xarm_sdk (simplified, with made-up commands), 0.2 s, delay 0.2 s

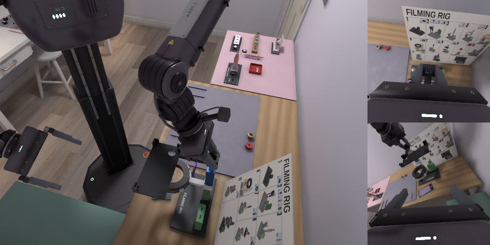R 381 -165 291, 50 71 -50, 60 -70 -39, 110. L 566 172 302, 37 36 -86, 70 -72 0, 28. Base. Camera 807 -78 833, -56 35 -75, 50 86 3
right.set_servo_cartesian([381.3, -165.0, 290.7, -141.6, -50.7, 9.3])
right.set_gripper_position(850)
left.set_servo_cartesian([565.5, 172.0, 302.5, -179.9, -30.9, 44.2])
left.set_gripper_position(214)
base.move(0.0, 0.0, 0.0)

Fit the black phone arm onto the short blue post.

right.set_servo_cartesian([381.2, -164.8, 290.8, -141.6, -50.7, 9.2])
left.set_servo_cartesian([565.1, 171.5, 296.3, -180.1, -30.6, 44.2])
left.set_gripper_position(104)
base.move(-0.2, 0.1, 0.0)
